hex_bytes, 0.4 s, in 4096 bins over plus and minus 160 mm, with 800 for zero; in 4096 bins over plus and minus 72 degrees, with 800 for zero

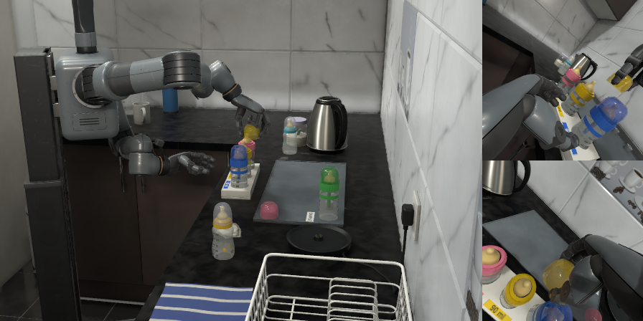R 28 532 1876, 0 100 1, 100 0 3, 45, tips 17 16 124, 26 78 125, 6 76 124, -13 42 57. L -115 640 1850, 95 26 -15, -16 0 -99, 64, tips 17 -6 124, 27 -87 125, 6 -87 125, -13 -40 67. Base. Camera 727, 0 32 95, 100 1 0

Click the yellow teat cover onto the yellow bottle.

9926E89CC807807841B0F800800800800800800800800800800800800800800800800800800551800800800800800800800800800800800800800800800
